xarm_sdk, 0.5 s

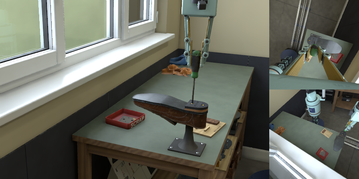R 629 586 1139, -1 -2 -100, 100 -10 0, 31. Base. Camera 692 1876 1429, 12 -94 -31, -99 -13 2
arm.set_servo_cartesian([628.6, 586.0, 1139.3, -179.8, 1.0, 84.4])
arm.set_gripper_position(149)
base.move(0.0, 0.0, 0.0)

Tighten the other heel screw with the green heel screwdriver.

arm.set_servo_cartesian([627.7, 586.8, 1143.7, -179.8, 0.8, 63.6])
arm.set_gripper_position(1)
base.move(0.0, 0.1, 0.0)
